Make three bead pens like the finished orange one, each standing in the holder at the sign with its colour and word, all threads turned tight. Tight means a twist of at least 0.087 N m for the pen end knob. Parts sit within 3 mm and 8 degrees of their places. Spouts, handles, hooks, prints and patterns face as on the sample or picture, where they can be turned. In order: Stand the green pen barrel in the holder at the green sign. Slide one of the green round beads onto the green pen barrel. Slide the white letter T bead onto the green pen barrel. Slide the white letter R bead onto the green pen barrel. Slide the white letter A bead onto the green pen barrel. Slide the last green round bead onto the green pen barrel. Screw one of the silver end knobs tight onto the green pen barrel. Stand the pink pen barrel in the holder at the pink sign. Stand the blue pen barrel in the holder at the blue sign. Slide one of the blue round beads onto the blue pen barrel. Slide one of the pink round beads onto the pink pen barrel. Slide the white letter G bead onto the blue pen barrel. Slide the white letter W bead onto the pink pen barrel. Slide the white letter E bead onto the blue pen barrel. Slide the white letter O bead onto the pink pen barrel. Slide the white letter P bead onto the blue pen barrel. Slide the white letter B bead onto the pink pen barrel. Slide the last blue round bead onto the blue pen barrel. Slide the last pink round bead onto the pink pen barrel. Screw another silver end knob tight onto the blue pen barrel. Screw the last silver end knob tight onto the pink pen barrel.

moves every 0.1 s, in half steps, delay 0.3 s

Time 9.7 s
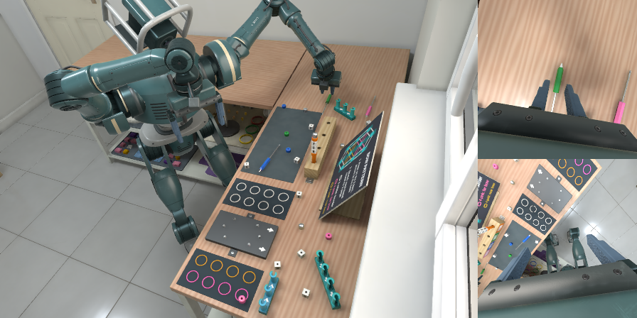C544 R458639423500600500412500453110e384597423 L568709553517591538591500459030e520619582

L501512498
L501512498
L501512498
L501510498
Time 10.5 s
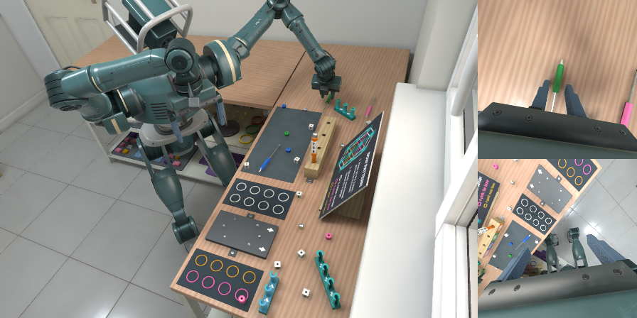C544 R458639423500600500412500453110e384597423 L568714553517591538591500459030e522621581

L500512500
L501512498
L501510498
L500510500
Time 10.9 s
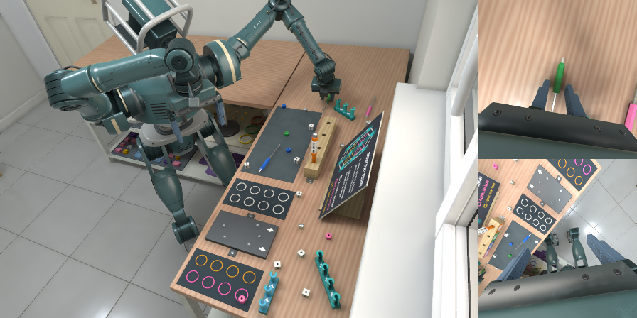C544 R458639423500600500412500453110e384597423 L568717553517591538591500459030e523622580

L499510502
L500512500
L500508500
L500500500
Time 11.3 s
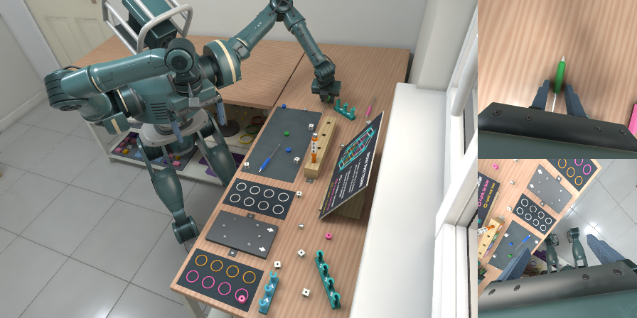C544 R458639423500600500412500453110e384597423 L568719552517591538591500459030e524623580

hold
hold
hold
hold
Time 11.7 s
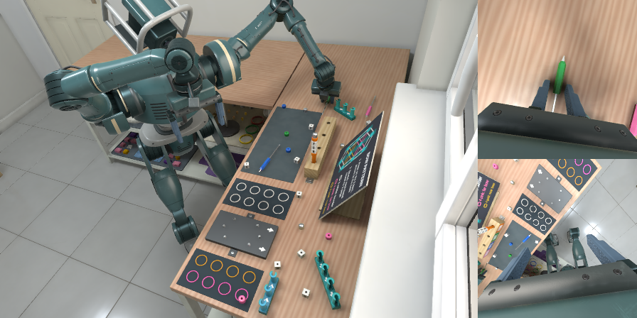C544 R458639423500600500412500453110e384597423 L568719552517591538591500459030e524623580

hold
L503500499
L503498499499500502470
hold
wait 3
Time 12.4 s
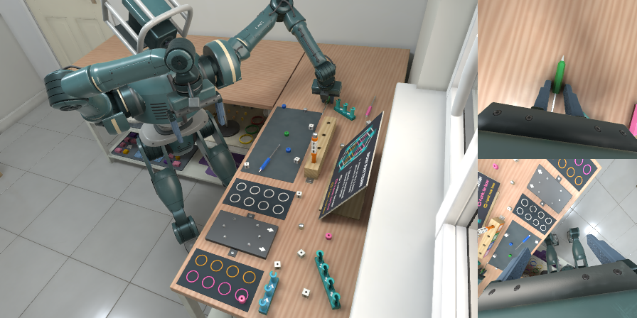C544 R458639423500600500412500453110e384597423 L569719552516591538591501459021e525623580

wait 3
L498480495497500501500
L492458485492500503500
L480446460477500509500
L468446436465500516500
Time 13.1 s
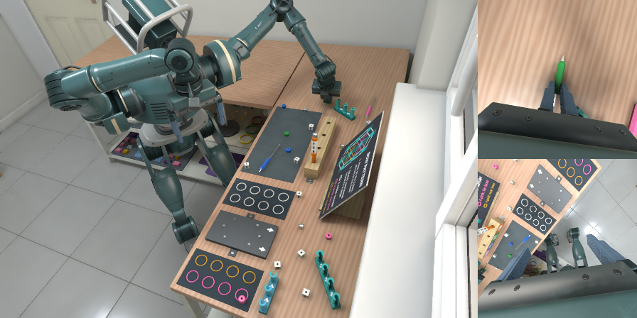C544 R458639423500600500412500453110e384597423 L569719552516591538591501459012e524623580

L466450423459500519500
L465454416456500520500
L468458411455500522500
L473460409456500520500
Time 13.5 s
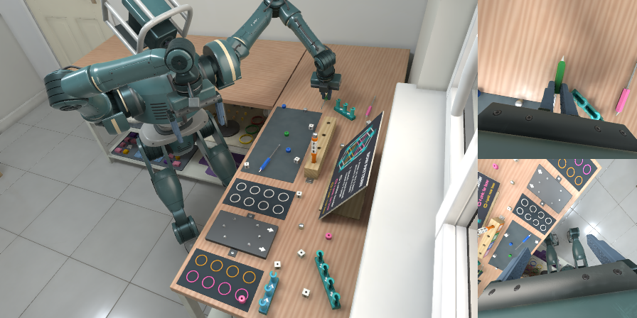C544 R458639423500600500412500453110e384597423 L564707542509598520591500459012e517620585

L477464407457500518500
L478468403459500519500
L479470401458500521500
L481472402456500520500
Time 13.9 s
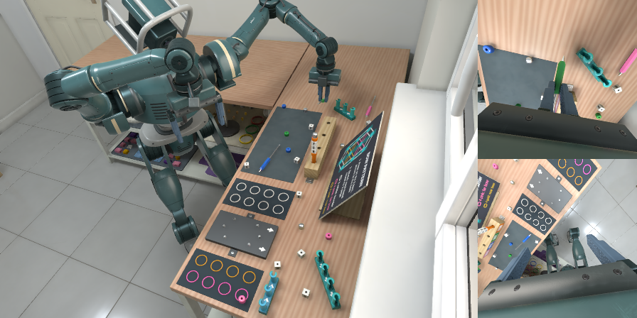C544 R458639423500600500412500453110e384597423 L558699526496600491591500459012e516623588

L479474401454500519500
L479480401454500519500
L479486406453500521500
L479494410453500521500
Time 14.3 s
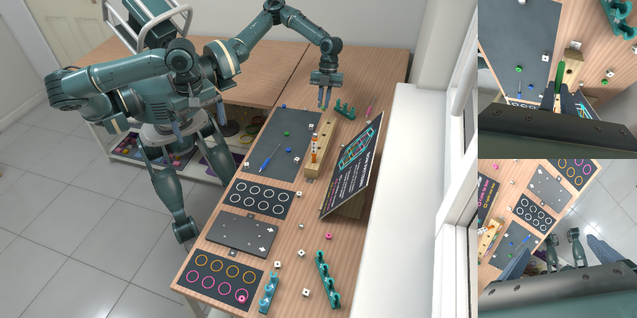C544 R458639423500600500412500453110e384597423 L553692505482590461591500459012e520630587

L478502412453500521500
L478506421454500519500
L482506439462498516500
L489506460476498512500
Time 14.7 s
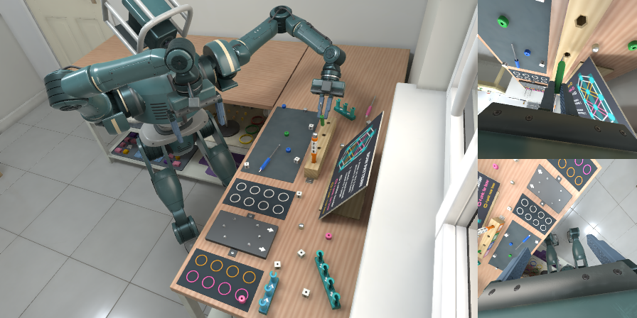C544 R458639423500600500412500453110e384597423 L548689482469564430591499459012e527640582

L495504479488500505500
hold
hold
L499498502500500500500
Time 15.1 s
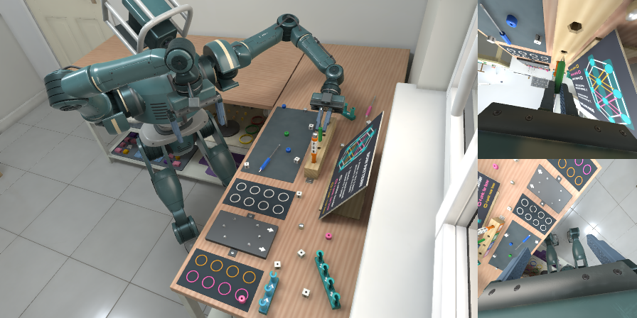C544 R458639423500600500412500453110e384597423 L545690470463542417591500459012e531645579

L499502502
L498512499499500502500
L498522499
L498526499
L500524500500498500500
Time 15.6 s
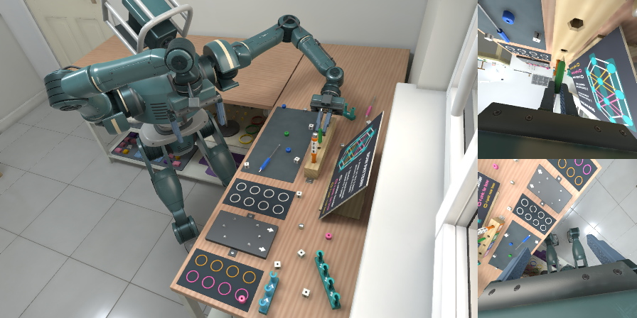C544 R458639423500600500412500453110e384597423 L545691470463542417591499459012e531645579

L500526500
L500528500
L500532500
L502530501500500500518
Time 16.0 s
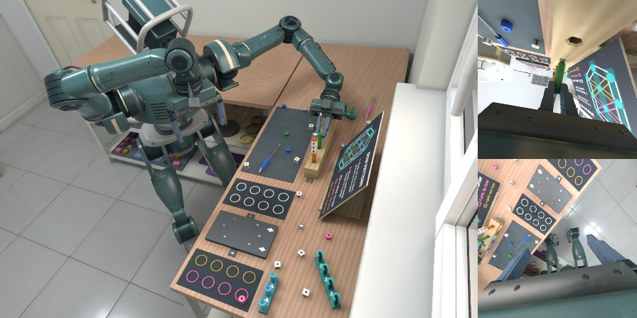C544 R458639423500600500412500453110e384597423 L545696470464541416592500460012e532646577

L501520503
hold
L500500500
hold
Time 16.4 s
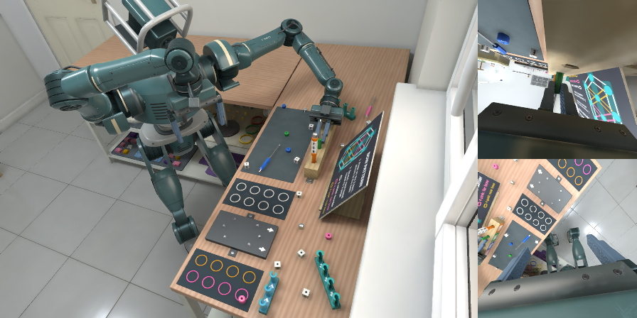C544 R458639423500600500412500453110e384597423 L545702470464541416592500460020e533649577

hold
hold
L502490505504508497500
L506480514509518496500
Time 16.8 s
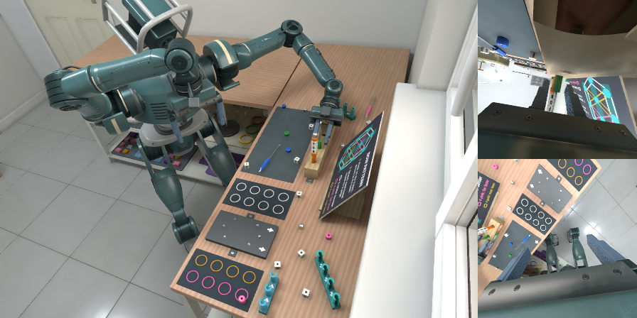C544 R458639423500600500412500453110e384597423 L545702470464541416592500460030e533649577

L513484527518534491500
L519496537524546485500
L523502542526552480500
L524502540524554476500
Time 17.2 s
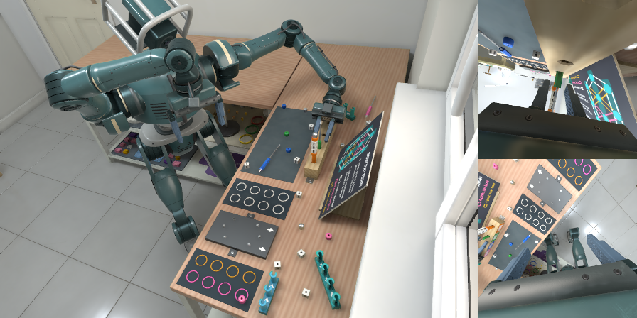C544 R458639423500600500412500453110e384597423 L546700473455548425585500448030e534649575

L528500533522554475500
L531500527518554473500
L533498524515554472500
L533494519513554471500
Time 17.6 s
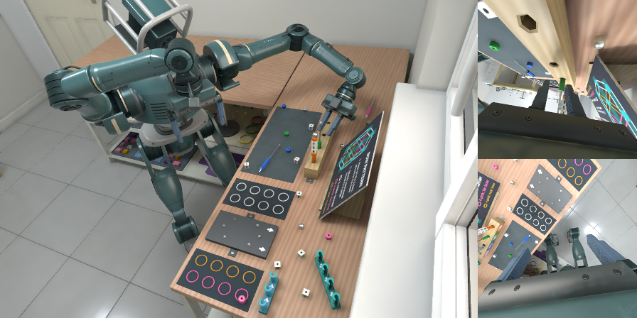C544 R458639423500600500412500453110e384597423 L552700481441568456559499419030e540650565

L535492516511556470500e516492452
Re499496497 L536492514508556468500e512488459
L538492513504554466500
L538492509500552466500
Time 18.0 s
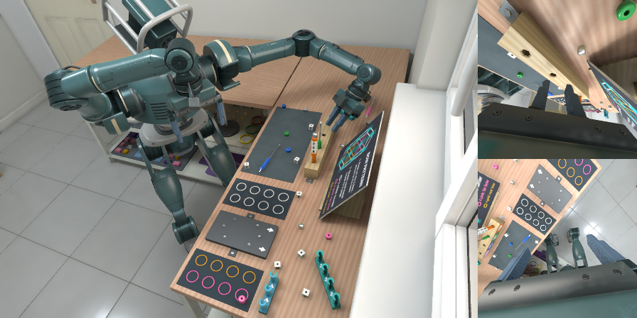C544 R458639423500600500412500452110e384597423 L559699486446583487522499402030e544650553

L539492507497554467500
L538496504494554468500
L539500502491554470500
L539504498486554470500
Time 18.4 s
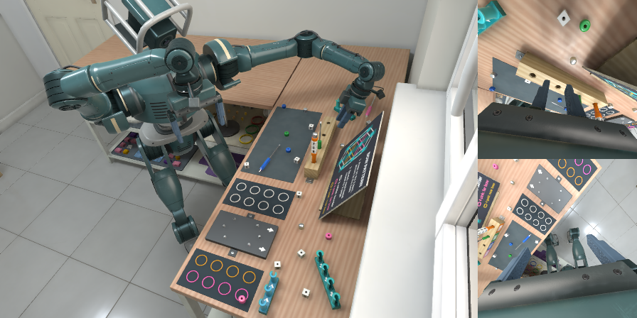C544 R458639423500600500412500453110e384596423 L567697488468595505481499402030e545649549

L538508493483554471500
L538514488483554473500
L538524484479554475500
L535532476475552478500
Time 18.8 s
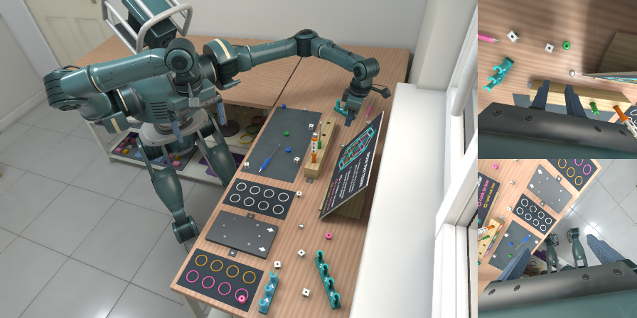C544 R458639423500600500412500453110e384596423 L576698488492600504444499417030e544649552

L534538473474552480500
L531538471475550483500
L525530477480538487500
L517520484486526493500
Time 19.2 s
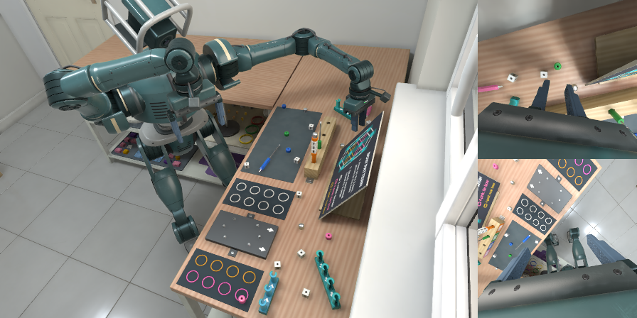C544 R458639423500600500412500453110e384596423 L583703484507599489419499441030e543649555

L509510491493514496500
hold
hold
hold
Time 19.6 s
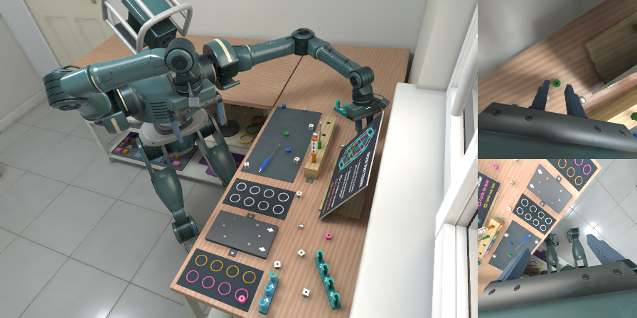C544 R458639423500600500412500453110e384596423 L587709479510596474407500464030e543650557

L500520500499500502500
L498540499
L498546499
L500538500
L500520500
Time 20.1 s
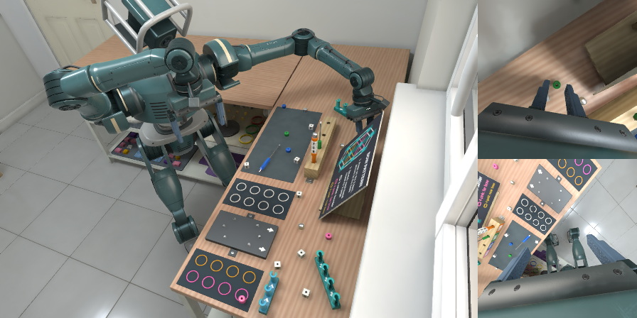C544 R458639423500600500412500453110e384596423 L587711479510596473406500465030e543650557

L499506502
hold
L500500500500500500470
hold
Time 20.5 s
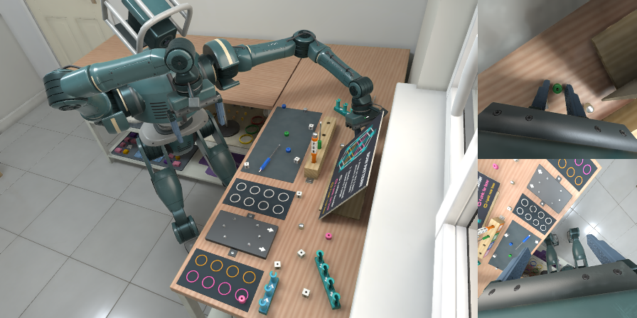C544 R458639423500600500412500453110e384596423 L587719479510596473406499465030e543652556

hold
hold
hold
hold
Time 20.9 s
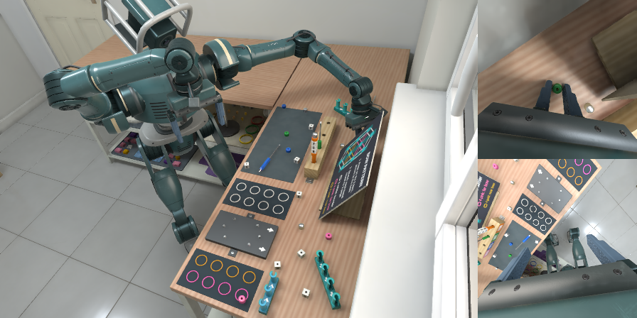C544 R458639423500600500412500453110e384596423 L587719479510596473406499465018e543652556

L497478501500498500500
L489456503
L470436509497494501500
L450426514496490503500
L439418509495488502500
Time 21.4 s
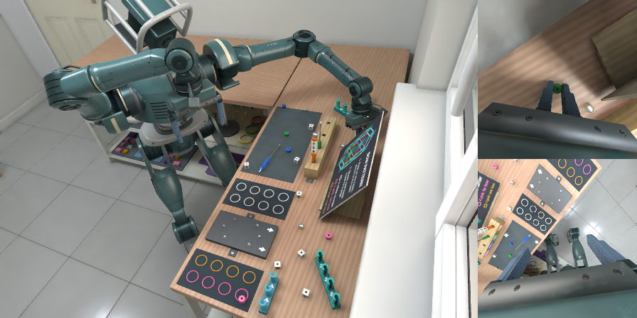C544 R458639423500600500412500453110e384596423 L587716479510596473407500464017e542651558

L434418497495486502500
L435418482494484503500
L437420469494482503500
L437424460494480503500
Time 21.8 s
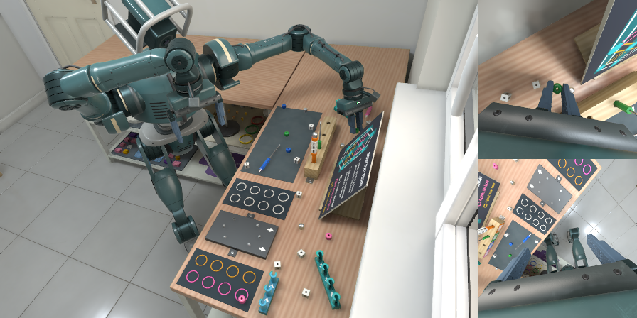C544 R458639423500600500412500453110e384596423 L576699481511595471410498457017e539648566

L435426455492480503500
L432438458492478503500
L429456463492476503500
L439476475492480503500
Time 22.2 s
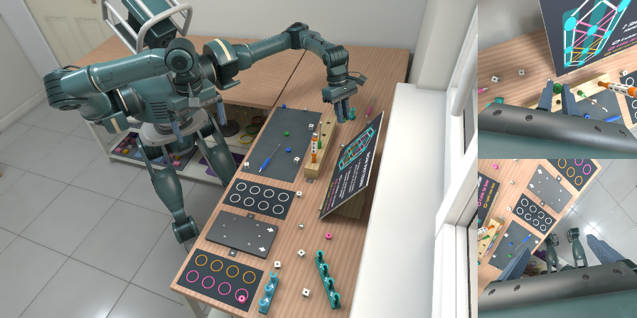C544 R458639423500600500412500453110e384596423 L562682475514594468417494445017e540647563

L455490488493486501500
L478498495496492500500
hold
hold
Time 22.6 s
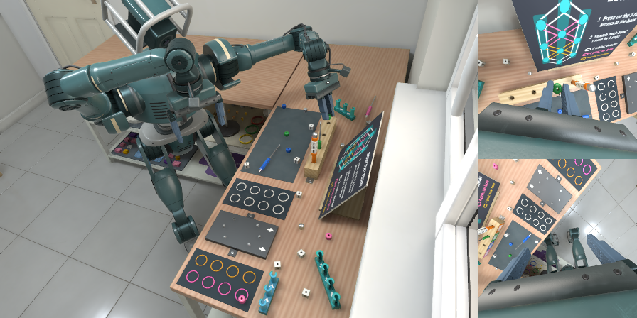C544 R458639423500600500412500453110e384596423 L548674468518592465426490433017e542647558

L500502500
hold
L498502504
L496504507
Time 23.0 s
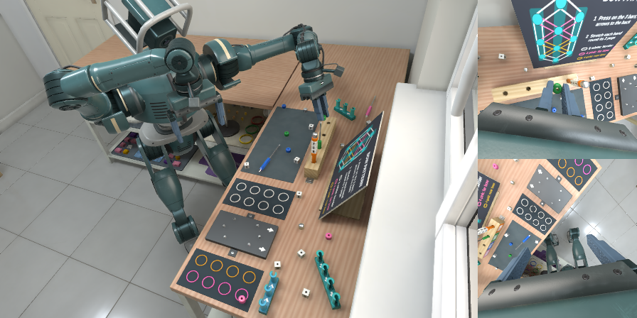C544 R458639423500600500412500453110e384596423 L547674468519592465428489432017e542647558

L495506509
L495506509
L496506507
L498508504
L499510502
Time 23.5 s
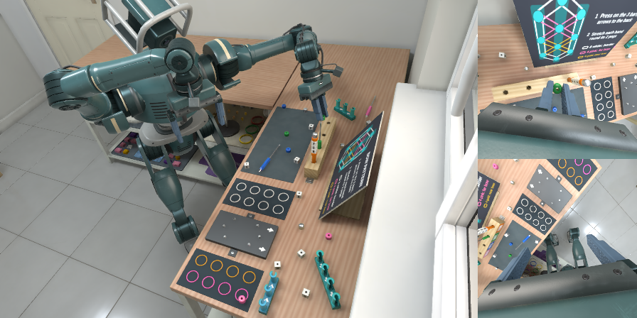C544 R458639423500600500412500453110e384596423 L546675469519592465428489432017e541647560

L500508500
L500506500
L500506500
L499506502
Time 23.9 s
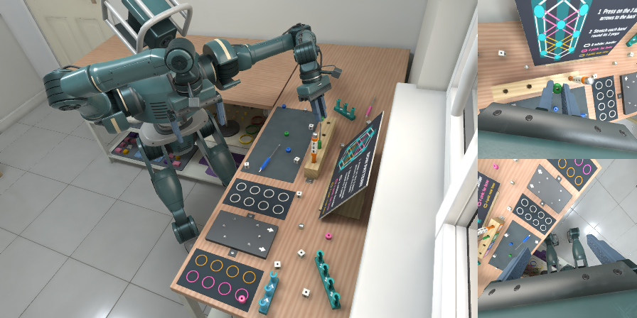C544 R458639423500600500412500453110e384596423 L545677470519592465428489432017e541647561

L497506505
L497506505
L498506504
L499506502502500501500
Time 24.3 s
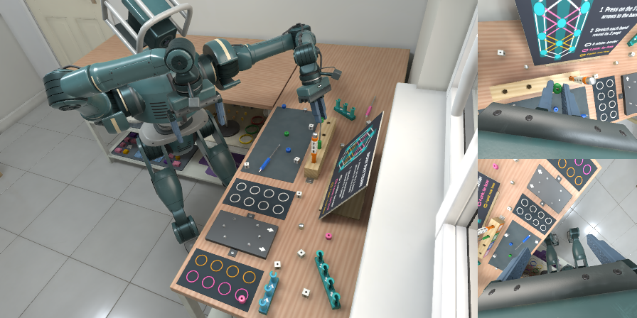C544 R458639423500600500412500453110e384596423 L545678470519592465428489432017e541647562

L500508500506500501500
L500508500506500501500
hold
L500500500
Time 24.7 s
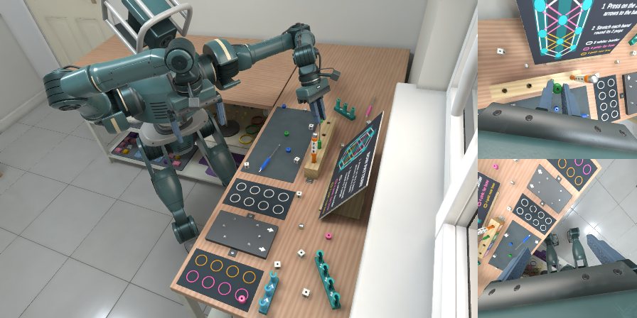C544 R458639423500600500412500453110e384596423 L545679471519592466428489432017e541647562

hold
hold
L499510497512500499500
L500524496523500499500
L501540494519502499500
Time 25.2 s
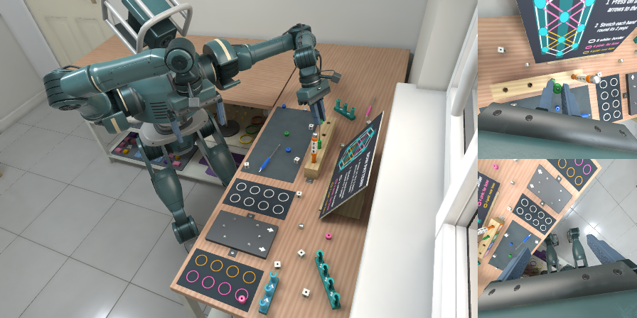C544 R458639423500600500412500453110e384596423 L545680471518593468428490432017e541648561

L500552496509502500500
L500558500503500499500
L501558498
L501546498500500500500
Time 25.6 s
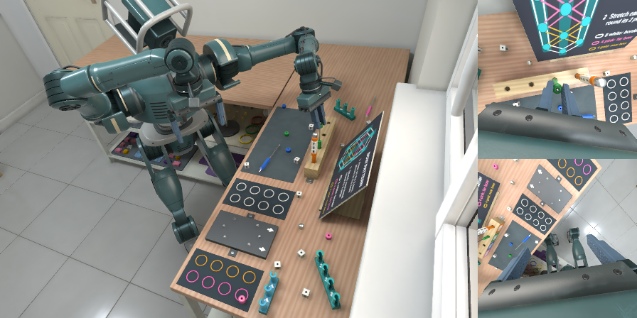C544 R458639422500600500412500453110e384596423 L545686470519596478427499432017e543649555

L498532499500500500513
L499516502
hold
L500500500
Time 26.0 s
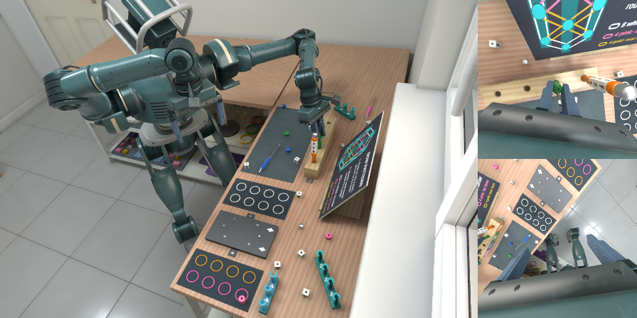C544 R458639423500600500412500453110e384596423 L545698470519596480427500431017e543650555

hold
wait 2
L499478502
L497452505
Re500500500 L494424508498502499500e498482504
